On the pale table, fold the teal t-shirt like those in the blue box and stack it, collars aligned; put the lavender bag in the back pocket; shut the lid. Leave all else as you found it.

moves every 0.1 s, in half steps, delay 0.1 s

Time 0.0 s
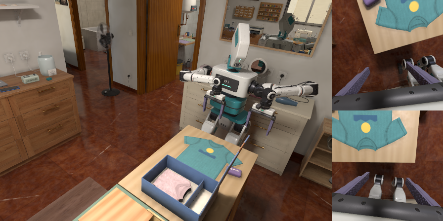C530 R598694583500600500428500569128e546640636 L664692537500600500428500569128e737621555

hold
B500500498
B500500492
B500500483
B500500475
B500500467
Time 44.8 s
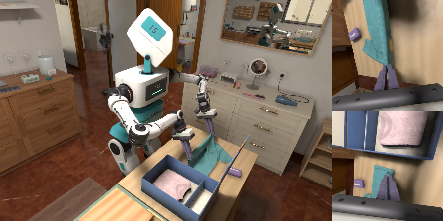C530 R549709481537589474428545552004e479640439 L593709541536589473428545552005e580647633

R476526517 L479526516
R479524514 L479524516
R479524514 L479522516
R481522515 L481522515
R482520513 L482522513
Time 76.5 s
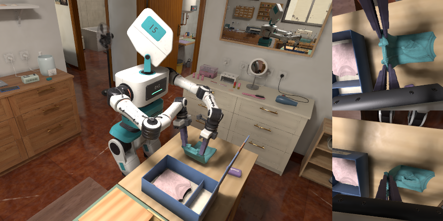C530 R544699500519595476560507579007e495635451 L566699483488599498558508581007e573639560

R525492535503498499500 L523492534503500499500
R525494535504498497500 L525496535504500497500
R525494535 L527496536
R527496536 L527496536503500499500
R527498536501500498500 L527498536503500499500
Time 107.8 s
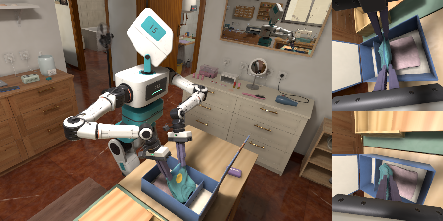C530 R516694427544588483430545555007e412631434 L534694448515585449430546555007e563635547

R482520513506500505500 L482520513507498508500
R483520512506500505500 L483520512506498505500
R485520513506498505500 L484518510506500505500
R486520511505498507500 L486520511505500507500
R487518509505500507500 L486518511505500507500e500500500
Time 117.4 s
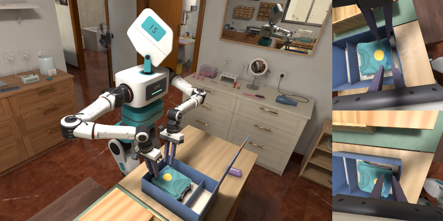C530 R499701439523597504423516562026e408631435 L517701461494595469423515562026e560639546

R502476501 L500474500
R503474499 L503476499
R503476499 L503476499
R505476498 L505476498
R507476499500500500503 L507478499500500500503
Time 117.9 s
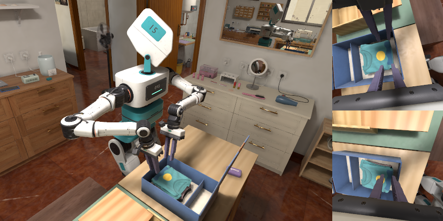C530 R500693439522597505423514562026e410630434 L517693461494595470423515562026e560635545

R505480498e508490497 L508480497e504494502
R508480497 L508480497e502490501
R509480496 L508480497e502486501
R508484497 L508484497e502486501
R508486497 L508486497
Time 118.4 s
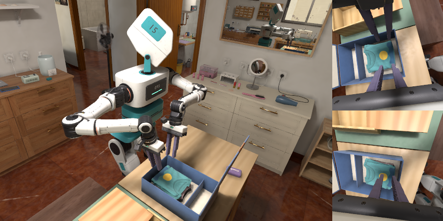C530 R502688439522597505423514562029e412629433 L519688460494595470423515562029e561632545

R508488497 L508488497
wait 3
R500500500
B500500501
B502500502
B503500502
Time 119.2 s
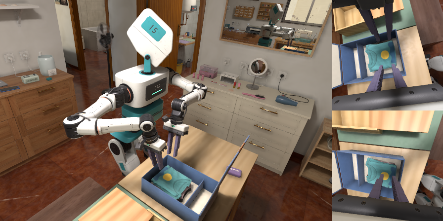C530 R503686439522597505423514562029e414628433 L520686460494595470423515562029e561631546

L501500498 B504500503
B505500504
B506500505
B507500506
B508500506
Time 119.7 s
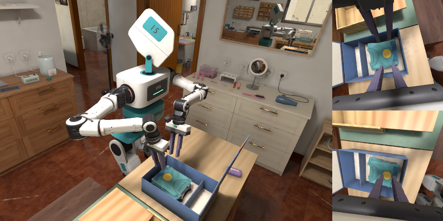C530 R507686438522597505422514560029e419628430 L524686459494595470422515561029e564631545

B508500506
B509500507
B509500508
B510500508
B510500508
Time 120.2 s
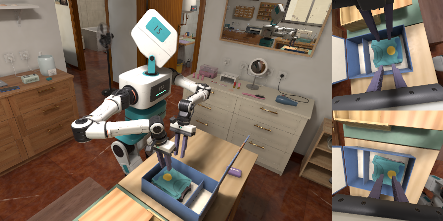C530 R515686436522597506420514558029e427628426 L531686458495595469420515558029e568631545

B510500508
B510500508
B511500508
B510500508
B510500508
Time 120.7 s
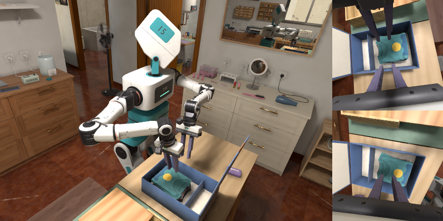C530 R523686434521597507418514556029e434628422 L538686457496595469419515556029e573631545

B510500508
B509500507
B508500507
B508500506
B507500506
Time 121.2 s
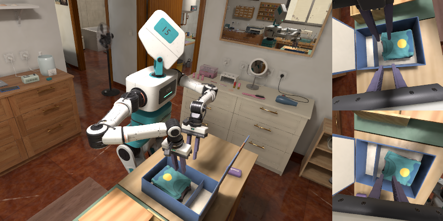C530 R531686433521597507417514553029e444628418 L546686456497595469417515554029e578631545

B506501505
B506501504
B505500504
B504499503
B502500502
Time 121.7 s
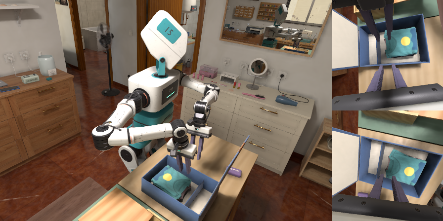C530 R536686433521597508416514552029e449628416 L551686456497595469416514552029e581631546

B501500501
hold
hold
hold
hold
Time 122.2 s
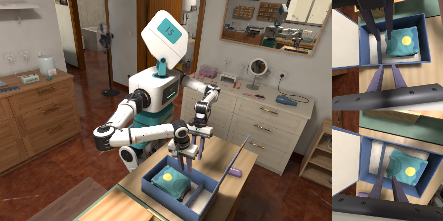C530 R537686432521597508416514552029e449628416 L551686456497595469416515552029e581631546

hold
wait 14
R510498512500500500503 L507500513
R521496526502500501507 L513498527
R528496534502498501500 L521498535502500501500
R533496537502498501505 L521498538
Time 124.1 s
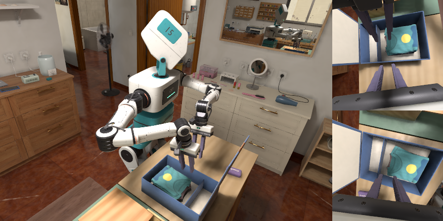C530 R540686436521597509415513551036e452628415 L553686460498595469416515552029e583631548

R538494539502498501500 L521498539503502499500
R542494541502498501506 L523498543
R548496542502498501500 L525498548
R553496542502498501507 L528498552502502501500
R556498544502498501500 L529498553504502500500
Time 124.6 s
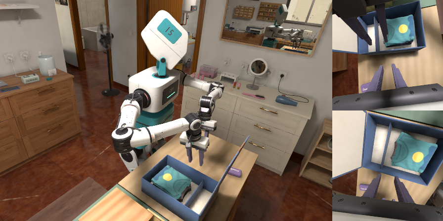C530 R553684449519598511414511550054e471628414 L561685473497596470417514553029e592632561

R562500542502498501507e574492508 L529496555e512502521
R567500540504498502500 L529496557e524492555
R570502539504498500507e578498519 L533498559502502501500
R571504538503498499500e572498521 L535496560504502502500e520498559
R571506533503496499508e570496526 L532496561
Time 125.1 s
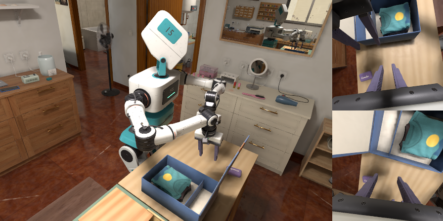C530 R572685460517598514413508548068e493627418 L570684489497596473417513555029e598631577

R571512529e568502530 L531500563504502500500
R573512528502498501507 L534496562
R571514524504498502500 L534494562
R567520522504498502508 L533498564504500500500
R564524519503498499500 L534498562504502500500e503494562
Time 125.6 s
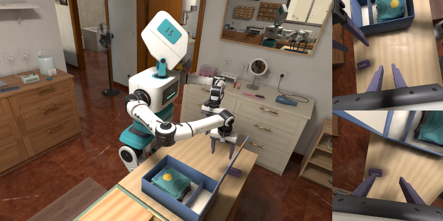C530 R590688467515597517411505546091e509628426 L578683505497597475418512556029e601633591

R560526514503496499507 L535496560e499492560
R555528512 L533496559503502499500
R550530512502498501506 L531496558
R545532509 L531496558504500500500
R540536509503498499506 L530498555
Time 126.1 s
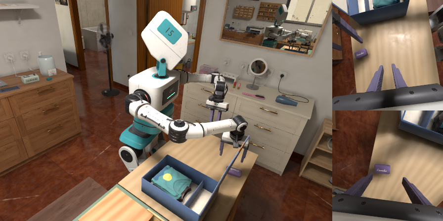C530 R607697471512597520410503544104e525633440 L588682523497597478419511557029e600632611

R533536505503498499500 L528498552502502501500
R527536504502498501505 L528498552502502501500
R522536504 L527498549503502499500
R518536504501498498504 L525498544
R513534502 L522496540503500499500
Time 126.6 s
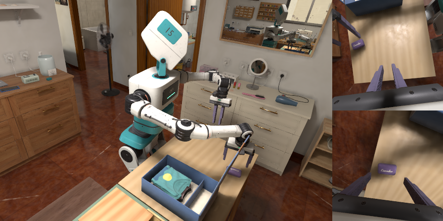C530 R613706473511597522409501542119e531637448 L595681536497598479419510558029e597633622

R508532502502498501503 L521498538e487490530
R505528503 L519498534502500501500
R504526502 L516498530
R501516498 L509500518
hold
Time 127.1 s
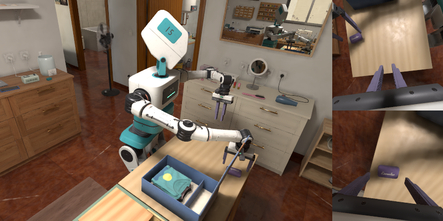C530 R615714473511597523409500541122e533641453 L601681546496598480419509559029e593631632

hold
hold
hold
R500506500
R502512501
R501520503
